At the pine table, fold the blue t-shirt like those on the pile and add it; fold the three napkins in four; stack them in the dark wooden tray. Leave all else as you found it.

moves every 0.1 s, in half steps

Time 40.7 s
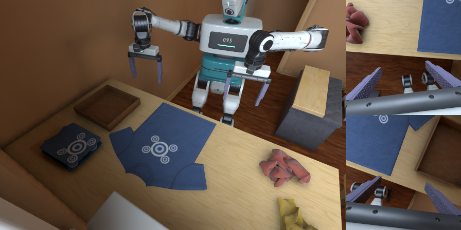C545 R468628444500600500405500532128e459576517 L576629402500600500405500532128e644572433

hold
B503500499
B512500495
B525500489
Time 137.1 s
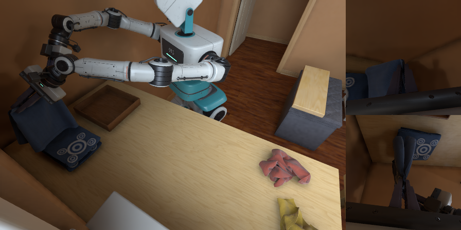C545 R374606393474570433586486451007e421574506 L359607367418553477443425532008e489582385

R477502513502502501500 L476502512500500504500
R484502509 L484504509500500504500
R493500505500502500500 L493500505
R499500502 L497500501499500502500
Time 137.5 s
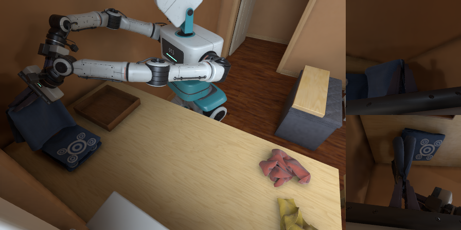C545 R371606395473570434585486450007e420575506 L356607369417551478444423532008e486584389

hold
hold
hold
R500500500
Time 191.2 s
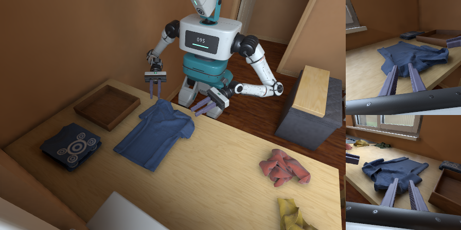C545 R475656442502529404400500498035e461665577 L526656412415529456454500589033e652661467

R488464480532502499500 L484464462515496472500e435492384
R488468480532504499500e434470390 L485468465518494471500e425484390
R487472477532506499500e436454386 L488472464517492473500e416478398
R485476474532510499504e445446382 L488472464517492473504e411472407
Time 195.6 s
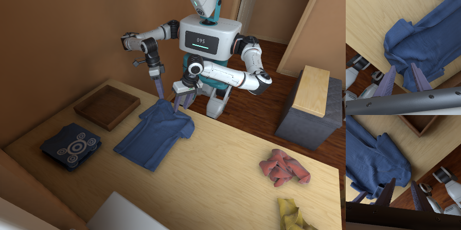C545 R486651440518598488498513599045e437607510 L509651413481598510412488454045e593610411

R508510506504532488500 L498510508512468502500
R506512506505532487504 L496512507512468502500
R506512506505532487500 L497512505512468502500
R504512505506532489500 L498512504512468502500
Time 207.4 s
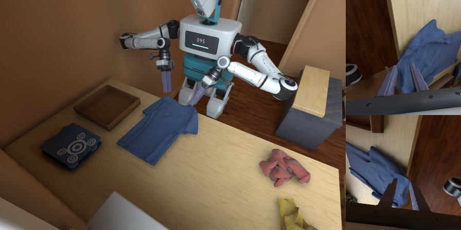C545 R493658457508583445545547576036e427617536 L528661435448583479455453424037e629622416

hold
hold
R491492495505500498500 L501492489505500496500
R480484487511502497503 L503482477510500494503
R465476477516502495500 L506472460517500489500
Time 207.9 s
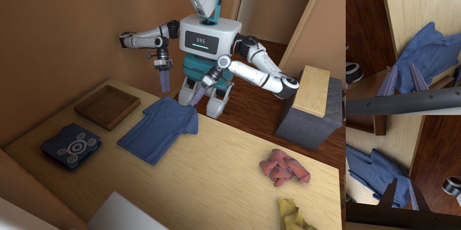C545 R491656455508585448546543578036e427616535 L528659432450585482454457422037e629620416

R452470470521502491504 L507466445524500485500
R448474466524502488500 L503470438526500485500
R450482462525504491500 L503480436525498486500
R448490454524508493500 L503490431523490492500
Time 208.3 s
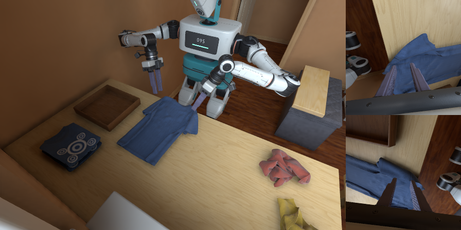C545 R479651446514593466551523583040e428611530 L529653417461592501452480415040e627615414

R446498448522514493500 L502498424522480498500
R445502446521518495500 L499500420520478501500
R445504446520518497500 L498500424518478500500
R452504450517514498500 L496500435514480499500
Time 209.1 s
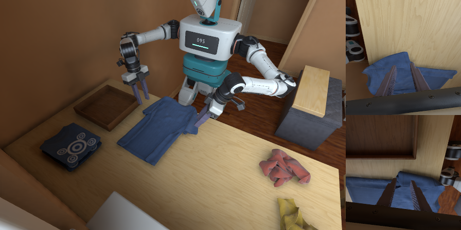C545 R462652428516598487565500576040e438606509 L529653392460591512473500404040e622615413

R497500496 L499500497500498500500
hold
hold
R498506499502502501500 L498506499501498503500
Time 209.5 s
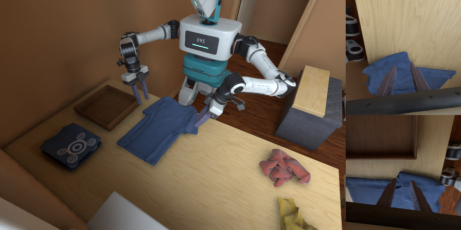C545 R462652428515598487565500576040e438606508 L529653392459591511474500404040e622615413

R500512500503502504500 L494512499502496505500
R502520501507502508500 L491520500502492510500
R499528502510502510500 L489526499501490514503
R500530500510504510500 L490528497502488517500
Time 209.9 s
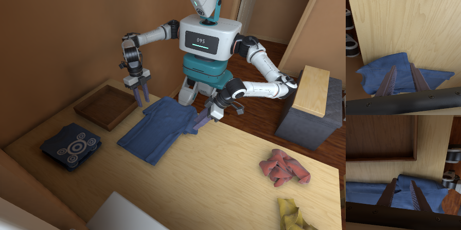C545 R462656428510599491566500575040e440606506 L527657392453587510479499402040e626619414

R500532500510504512500 L489528499504488518500
R499532502510504512500 L493528501505490516500
R500532500510504510503 L496528500503490515500
R500532500508502506500 L497526501502492510500
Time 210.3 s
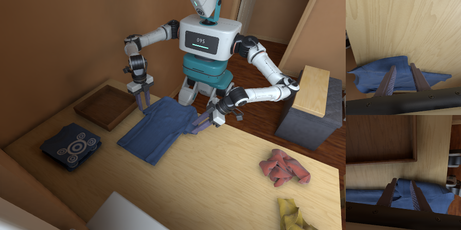C545 R462664428501600500569500573041e443607501 L525664392440580507488500401043e632623418

R500532500503502504500 L500524500500496504500
R500528500 L500520500
R500522500 L500518500
R500514500 L501512498
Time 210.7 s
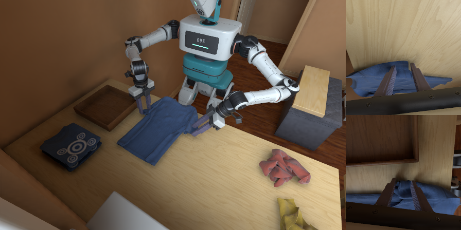C545 R462669428500600500569500572043e444610501 L525668392439579507489500401043e634625419

R500512500500500500497 L500508500
R499510502500500500496
R499508502502498501509 L500506500500500500500
hold
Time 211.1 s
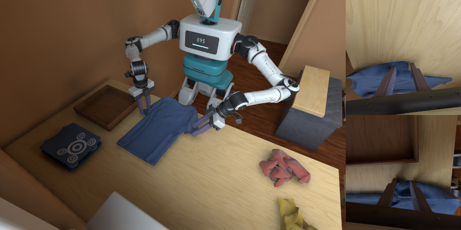C545 R462669429500600500569500573039e444610501 L525668392439579507489500401043e634625419

hold
hold
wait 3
R500508500500500500490 L500506500501500498491
hold
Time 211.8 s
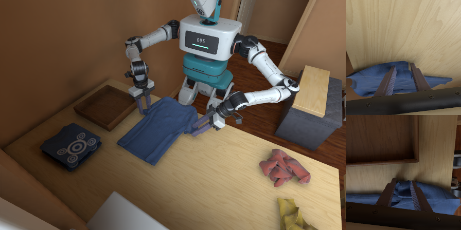C545 R462669428500600500569500573042e444610501 L525668392439579507489500401043e634625419

hold
hold
hold
hold
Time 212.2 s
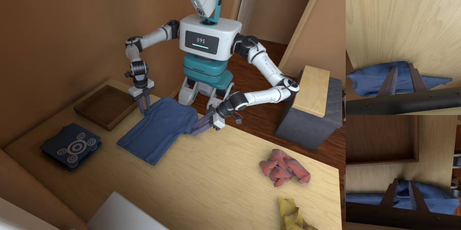C545 R462670429500600500569500573032e444610501 L525668392439579507489500401034e634625419

hold
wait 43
R498508499499500502492 L500506500500500500490
hold
hold
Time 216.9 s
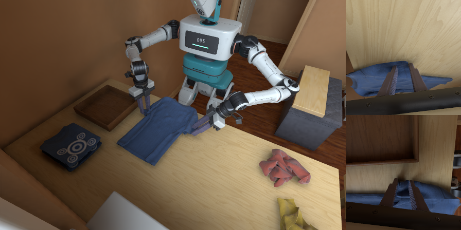C545 R462669429500600500569500573032e444610501 L525668392438578507489500401034e634625419

hold
hold
hold
R497508501502502501490 L501506498499500497492
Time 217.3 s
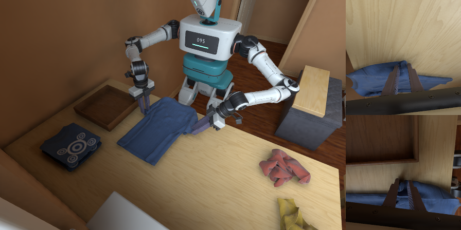C545 R462669429500600500569500573015e444610501 L525668392439579507489500401016e634625419

R497508501502502501490
hold
R498508499499500502500
R498508499499500502493 L500506500500500500492
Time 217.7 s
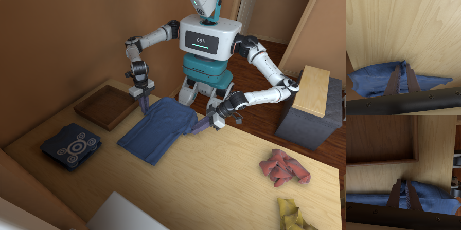C545 R462669429500600500569500572007e444610501 L525668392439579507489500401007e634625419

R497508501500500500493 L500506500500500500492
L500506500501500498495
hold
hold
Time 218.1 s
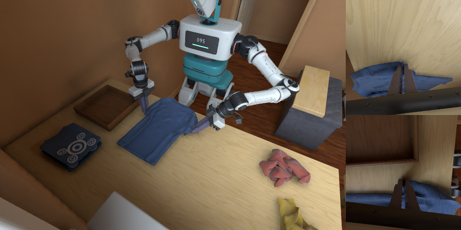C545 R462669429500600500569500572007e444610501 L525668392439579507489500401007e634625419

hold
hold
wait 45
R499502502
R501492503500500500500
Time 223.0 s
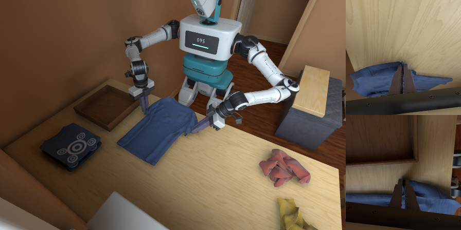C545 R462669429500600500569500572007e444610501 L525668392439579507489500401004e634625419

R503476504496500498500
R505462503496500495500
R507456504494500494500
R510456503494500494500
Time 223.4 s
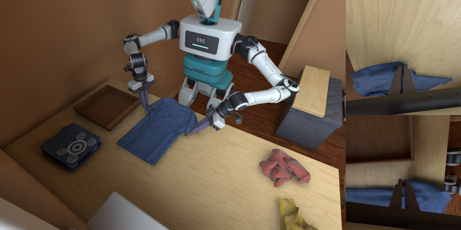C545 R464661430503600496569501572007e442608503 L525668392439579507489500401004e634625419

R514460503497498496500
R516460504
R520462504502496501500
R522466501504494502500
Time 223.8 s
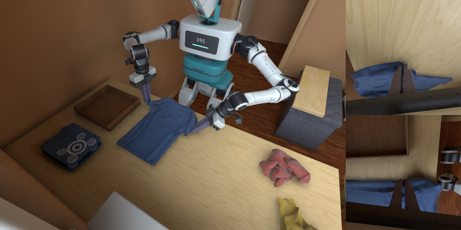C545 R468652431504600496567500574007e442604503 L525668392439579507489500401004e634625419

R526468498504494502500e515470481
R530468498503494504500e515464485
R531472501504496505500e517464484
R532476499505496503500e520470484
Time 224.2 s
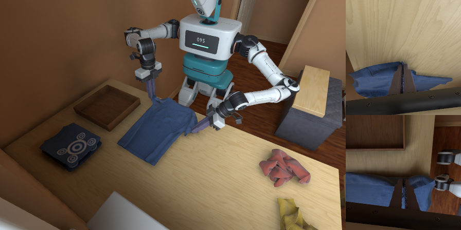C545 R474645431501600499564500576007e445597500 L525668392439579507489500401004e634625419

R529478497504496502500e518466487
R524484497501496503500e514470491
R517488498e508482493
R513494498502498501500e507494495
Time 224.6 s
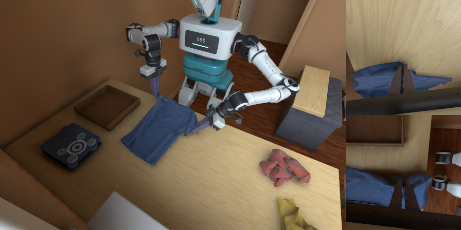C545 R479642430500600500563501578007e449591497 L525668392439579507489500401004e634625419

R505500498e506494497
Re502496501
R500500500
hold
R500500500
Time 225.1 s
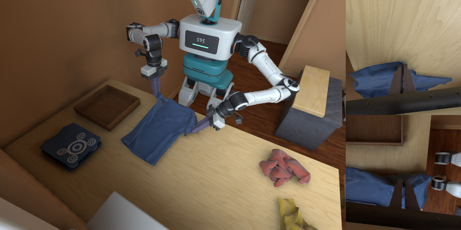C545 R480642430499600500562500578007e449590497 L525668392439579507489500401004e634625419

R502500496
R506502492
R512506486501498503500
R517512477503496504500
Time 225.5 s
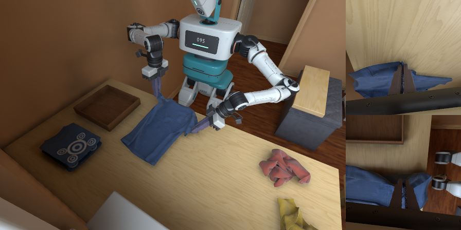C545 R481642429499600501562500579007e451590495 L525668392439579507489500401004e634625419

R520514470503494504500
R523518469503494504500
R522520471504494505500
R521522473503494506500
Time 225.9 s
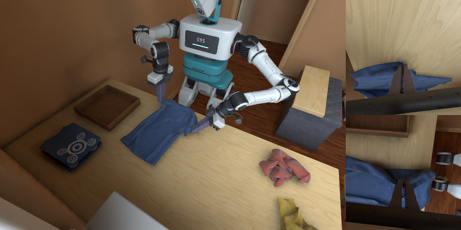C545 R486646422496600504558500581007e460591488 L525668392439579507489500401004e634625419

R520524475502496505500
R519526476501496503500
R518530475501494503500
R517532477503494504500
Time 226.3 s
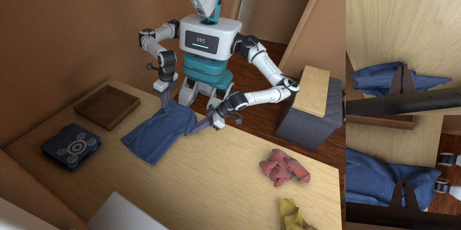C545 R491652417492600505555500584007e468593483 L525668392439579507489500401004e634625419

R515532481503496504500
R514534482502496505500
R516536483
R516536483501496503500
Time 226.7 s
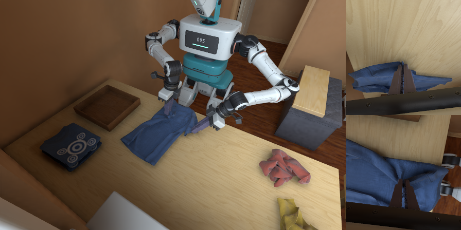C545 R494659413489599507553500585007e476597479 L525668392439579507489500401004e634625419

R513534484501496503500
R511528488
R507522490
R504516493
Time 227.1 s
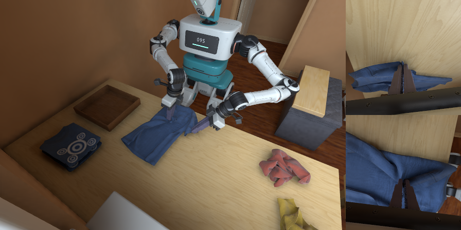C545 R496666411488599507551500586007e482600477 L525668392439579507489500401004e634625419

R503510495
hold
R501502498
hold
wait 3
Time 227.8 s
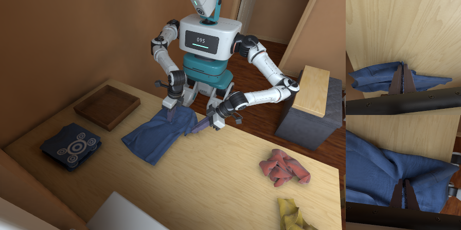C545 R497667410488599507551500586007e483601477 L525668392439579507489500401004e634625419

R497494501 L503502499
R495486504499500497500 L504498497
R492476507497500496500 L506490497499502497500
R486468509497500494500 L508482498499504497500
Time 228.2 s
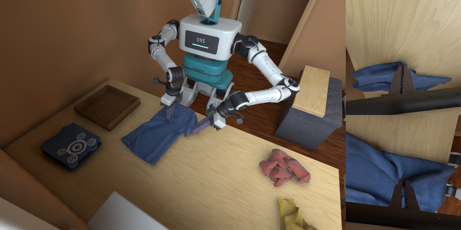C545 R496664411489599506551501586007e479599478 L526667391440579507488500401004e634625419

R484464512497500494500 L511478497
R484466514497500494500 L514478496500504500500
R481468515497500494500 L516480495499506497500
R478472516498500492500 L519482494499504497500
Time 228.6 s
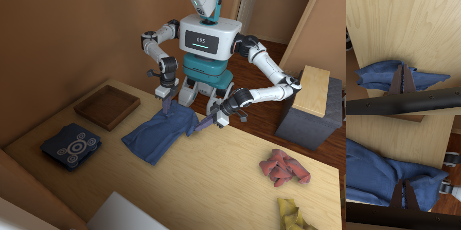C545 R492656414494600503551501586007e470595482 L529663391441580509485500401004e635622419

R474480518496500491500 L521486495499506497500
R471486521496500491500 L523488494499508497500
R468494522496500491500 L525492495500508496500
R468500522497500494500 L528494494500510496500
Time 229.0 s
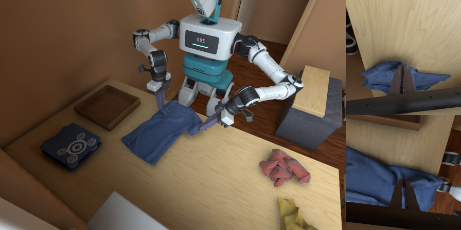C545 R485653418502600499551500586007e459595488 L535660390444582512479500402004e636621419

R467502523497500494500 L530496495500512496500
R468504522498500495500 L529498497498512495500
R468504522498500495500 L529498497498510495500
R468504522498500495500 L531498496497510496500
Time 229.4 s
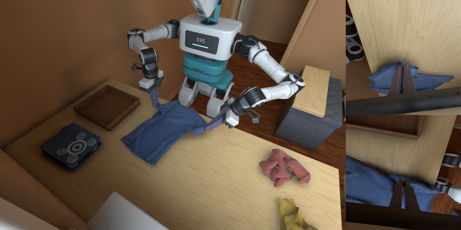C545 R477654423506600496551500586007e450597495 L542659389448584516471500404004e637619419

R465506522497500494500 L533498497499514497500
R466508521497500494500 L536500496500516496500
R468512517497500494500 L537504495498518495500
R471520516498500495500 L537510495497522496500
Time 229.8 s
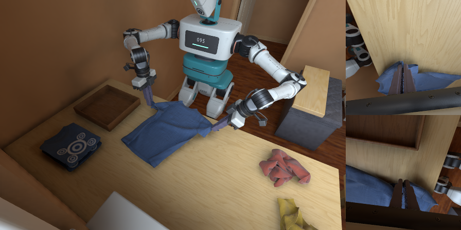C545 R470656427511599494551500586007e443599502 L550660388453585521459500409004e639618420

R474526515497500496500 L535514494499524497500
R476530510497500496500 L532516495499522497500
R480528508497500496500 L527514496499516497500
R486524506497500496500 L522514496499512497500
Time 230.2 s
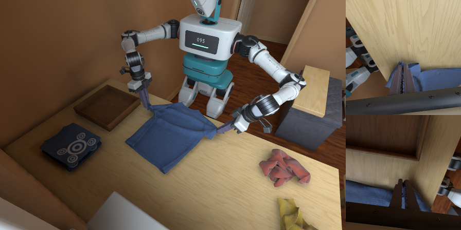C545 R465662430514599492551500586007e439603507 L556663387457586527446500416004e638619420

R491518504 L517510498499510497500
R495512502 L510508498499508497500
R497506501 L505504498
hold
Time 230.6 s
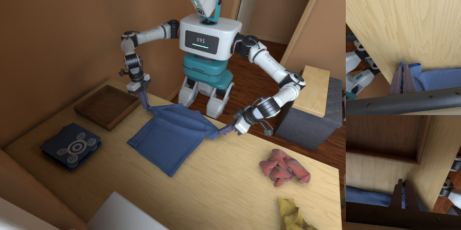C545 R464664430514599491551500586007e438605509 L558664386460587529442501418004e638619419

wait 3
R499502502 L502502501
R500504504 L504504502
R500508509 L507506504
R500510513 L509510505
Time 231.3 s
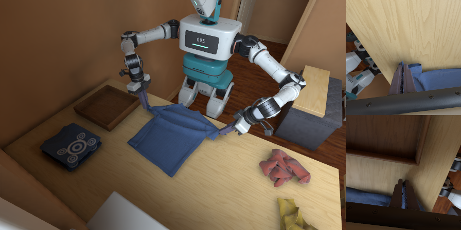C545 R464665431514599491551500586007e437605510 L559665387460587529442501418004e639619420

R500510513 L507510504
R500510509 L504508505
R499506506 L505506503
R498504504 L504504502
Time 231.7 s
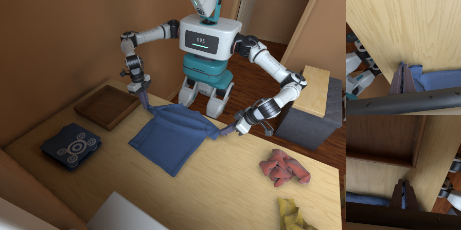C545 R464667433514599491551500586007e436606512 L560667388460587529442500418004e640619421

R499502502 L502502501
hold
hold
R500500500498500499518
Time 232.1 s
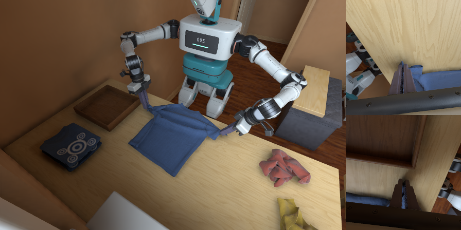C545 R464667433514599491551500586007e436606512 L561667388460587529442501418004e641619421

hold
R500498500
hold
hold
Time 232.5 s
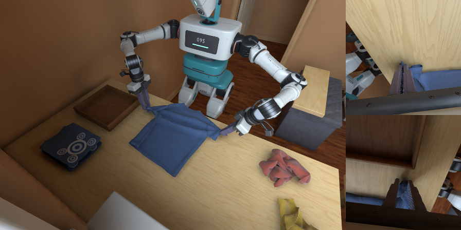C545 R464667434515598491551501586025e435607512 L561667388460587529442501418004e641619421

hold
R500500500502500501520
hold
R499500502
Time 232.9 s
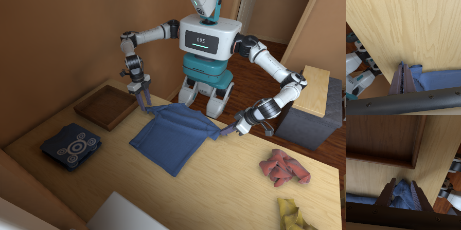C545 R464667434514599491551500586045e436606512 L561667388460587529442501418004e641619421

R496494503
R494486503
R494474503
R494462503
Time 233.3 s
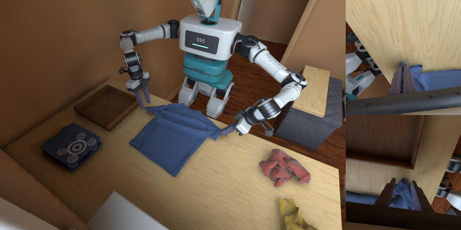C545 R463663434514599491551500586045e435605513 L561667388460587529442501418004e641619421

R494450503
R495444504
R499450502
R498462499
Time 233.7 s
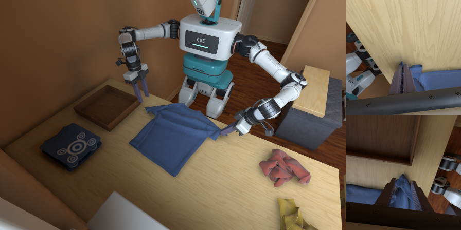C545 R462653435514599491551500586045e435600513 L561667388460587529442501418004e641619421

R500478500
hold
hold
hold
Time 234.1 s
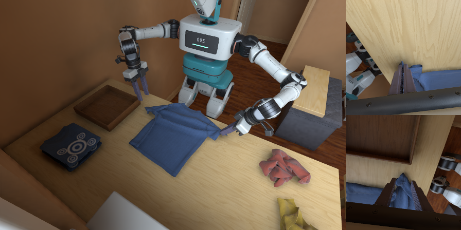C545 R462650435514599491551500586045e436599512 L561667388460587529442501418004e641619421

R505502498500494500500
R510504494499486502500
R519508490500478504500
R525510486502472505497
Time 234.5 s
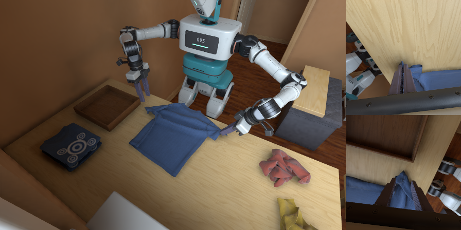C545 R465651433513599493540501592045e437599510 L561667388460587529442501418004e641619421

R525512486501468507500
R523514487501466507500
R522514489501468507500
R520514488501468507497
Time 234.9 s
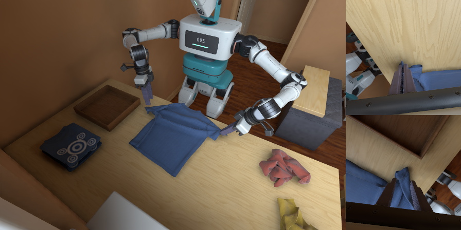C545 R470654431509600497515502599039e441599504 L561667388460587529442501418004e641619421

R519516490501466507500
R516518491501468507500
R513518493501468507500
R512518495502468505500
